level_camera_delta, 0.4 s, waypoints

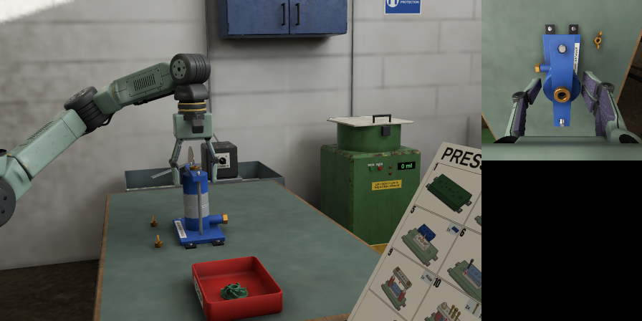R -113 237 1097, 0 100 0, -97 0 -23, 72. Base. Camera 370, -1 18 98, 100 3 0

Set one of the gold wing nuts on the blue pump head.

R498477501500500500500 B500500500
